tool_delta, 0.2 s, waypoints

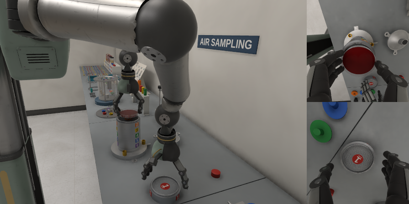R 49 466 566, 1 100 0, -90 1 44, 124, tips 0 -72 145, 23 70 147, 0 70 146, -23 70 147. L -107 324 834, -3 100 -1, 99 3 14, 81, tips 0 52 145, 23 -42 147, 0 -47 147, -23 -42 147. Base. Camera 527, 1 32 95, 100 -2 0

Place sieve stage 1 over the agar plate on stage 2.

R501500512500500500499t500500500i500500500m500500500r500500500 L499499508500500500486t500488500i500505500m500509500r500505500 B500500500
